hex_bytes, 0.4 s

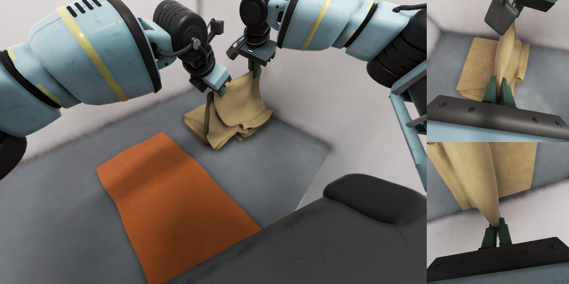R 148 218 537, 21 90 38, -71 -13 70, 7. L 18 219 407, 35 78 51, 70 14 -70, 10. Base. Head -23 48. Camera 1230, 0 74 67, 100 0 0

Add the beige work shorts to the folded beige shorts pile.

86F8D09007E580680BF2875072E8DC8197FF818F2A800800800800800
